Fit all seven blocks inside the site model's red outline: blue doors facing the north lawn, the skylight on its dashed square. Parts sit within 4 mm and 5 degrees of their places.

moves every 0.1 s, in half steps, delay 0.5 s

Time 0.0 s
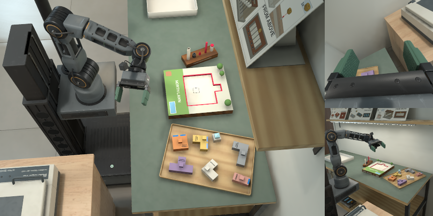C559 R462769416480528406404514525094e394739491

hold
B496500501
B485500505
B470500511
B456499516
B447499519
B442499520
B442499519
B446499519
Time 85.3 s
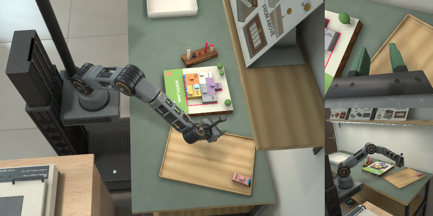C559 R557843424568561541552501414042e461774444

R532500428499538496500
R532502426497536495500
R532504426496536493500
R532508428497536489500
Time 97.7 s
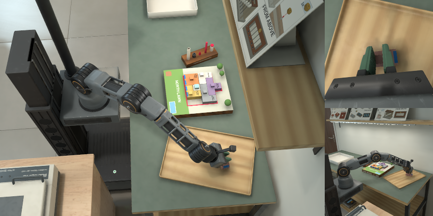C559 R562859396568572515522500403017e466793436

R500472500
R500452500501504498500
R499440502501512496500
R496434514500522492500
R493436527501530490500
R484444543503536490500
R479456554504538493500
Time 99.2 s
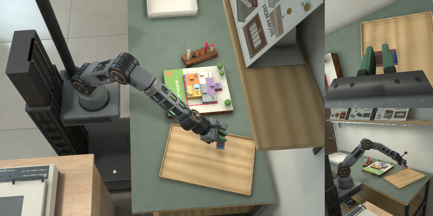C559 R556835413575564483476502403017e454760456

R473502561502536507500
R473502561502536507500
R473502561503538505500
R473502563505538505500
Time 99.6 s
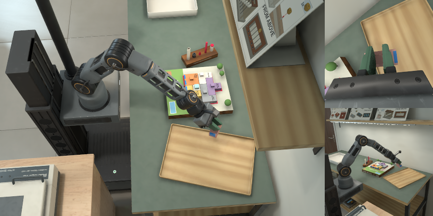C559 R552834424569564465453502412017e451755464

R473500563505538505500
R475500564505538503500
R474502566504538501500
R474504567502538501500
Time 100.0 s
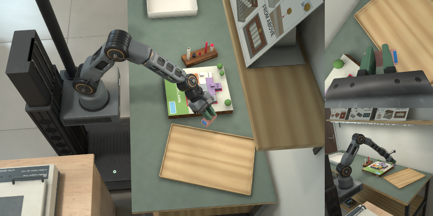C559 R545834438552568447428501431017e450753475

R474508566502536501500
R477514562502536501500
R481518549502532501500
R486522536499526502500
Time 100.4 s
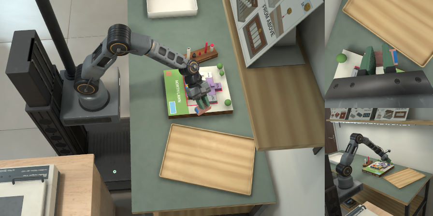C559 R538835452533571438411501454017e451754482

R493520519499518502500
R498516508499512502500
hold
R500502500
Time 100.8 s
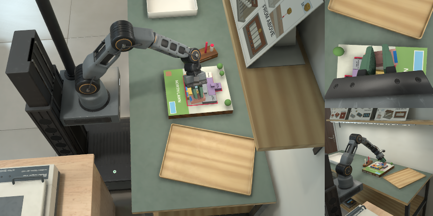C559 R533836465517572433403501476017e454756487

hold
hold
R502506499
R504512499499500498500
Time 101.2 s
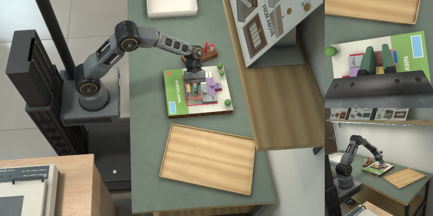C559 R531841470506572431400500492017e458760491

R504518499
R500524500
R500526500
R500526500
R501522502
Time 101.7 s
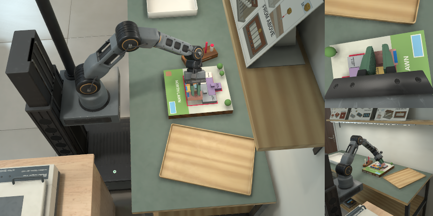C559 R531841470506572431400500492017e458760491

R503518505
R503514505
R501512502
R500510500
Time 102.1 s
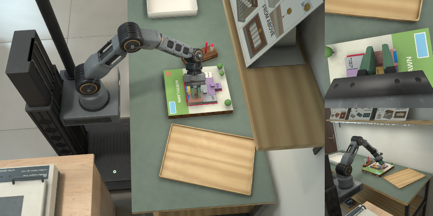C559 R532847469506571430400501492017e461763491

R500510500
R498510499
R499508498
R499506498
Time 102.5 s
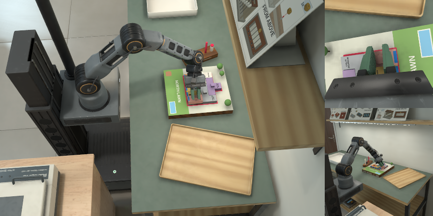C559 R532850470506571430400501492017e462765492

R500506500
R500504500
hold
hold
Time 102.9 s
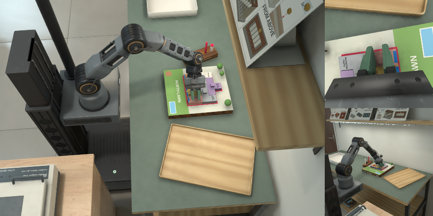C559 R532853470507571430400501492017e463766492

R500500500500500500510
R500500500500500500504
R500500500500500500509
hold
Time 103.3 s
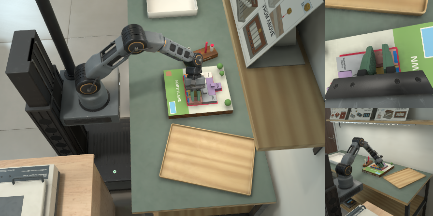C559 R532854470507571430400501492017e464766492

R500494500
R500486500
R500472500500500500540
R498454499500500500540
R496436499500500500540
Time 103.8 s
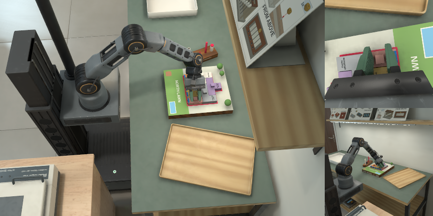C559 R532854470507571430400501492021e464766492

R489420501500500500540
R473422501500500500540
R450436501500500500532
R440460500
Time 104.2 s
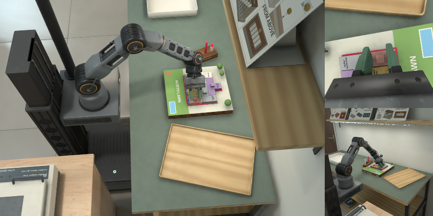C559 R532849470507571430400501492039e461763491

R439482502
R452496502
R467502501
R482502499
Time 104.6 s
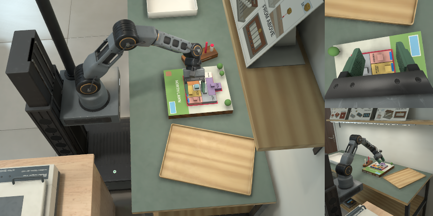C559 R529835470507572431400501491071e454757490

hold
hold
hold
hold
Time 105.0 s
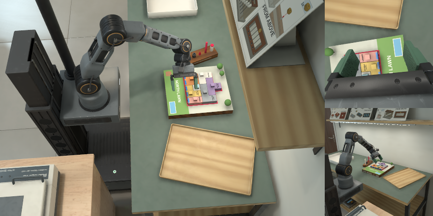C559 R517830471507572431400502491094e444749489

hold
hold
hold
hold
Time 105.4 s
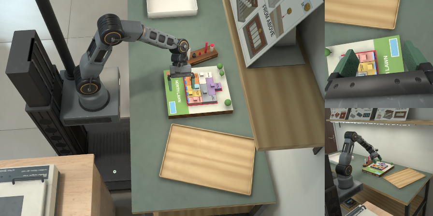C559 R514830471507572430400501491094e442748489

hold
hold
hold
hold
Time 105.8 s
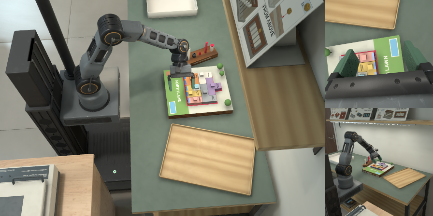C559 R514830471507572430400501492094e442748489

hold
hold
hold
hold
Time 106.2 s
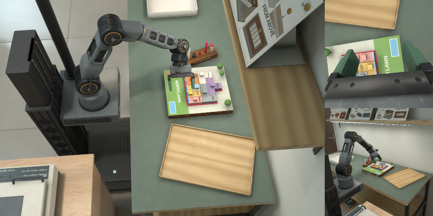C559 R514830471507572430400501492094e442748489

done
